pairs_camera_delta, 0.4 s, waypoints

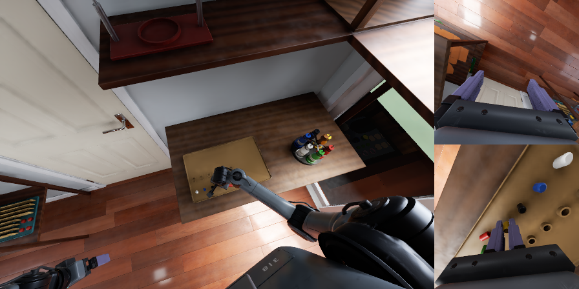R 17 229 901, 0 42 91, -90 -39 18, 14. L -447 438 559, 0 41 91, -85 47 -22, 94. Base. Head -31 66. Camera 942, 0 -41 -91

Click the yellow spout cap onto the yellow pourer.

R: position x=+44 y=-41 z=-35 rotation rx=+0.0 ry=+2.1 rz=+5.0 grip=-14 | L: position x=+0 y=+0 z=+0 | base forward=+0 left=+0 turn_left=+0.0 | head pan=+0.1 tilt=+0.0
